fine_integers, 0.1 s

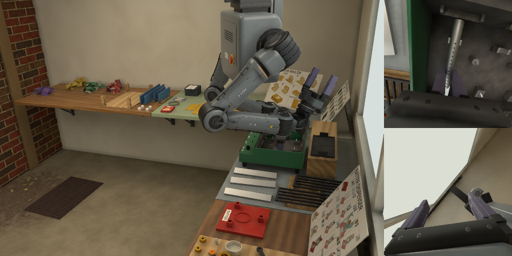R 233 -201 583, 45 2 89, -19 98 7, 94. L 224 148 88, 0 0 -100, 49 87 0, 16. Base. Camera -461 -1443 932, 13 92 -38, 99 -16 -5
23326,-20073,58312,294,4640,2021,9400,22410,14836,8781,7967,30385,15,1612,0,0,0

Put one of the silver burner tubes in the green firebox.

23327,-20071,58314,294,4641,2021,9400,22394,14925,8681,7998,30501,61,0,-5,-1,1
